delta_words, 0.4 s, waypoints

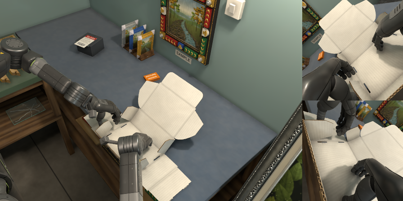R -56 911 627, 1 100 1, 23 -1 97, 66, tips 15 6 125, 21 87 125, 4 87 125, -12 87 122, -28 89 109. L -179 873 749, -1 100 -6, -86 -4 -51, 43, tips 14 -18 124, 21 -76 125, 4 -76 125, -12 -77 122, -28 -78 109. Base. Camera 928, 0 70 71, 100 0 0

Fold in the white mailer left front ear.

R down 12 near 2 tipaway 1 close 15t503507500i500500500m500500500r500500500l500500500 L right 19 down 16 near 53 tipnear 9 tipleft 7 close 1t503498500i500500499m500500500r500500500l500500500 B500501500
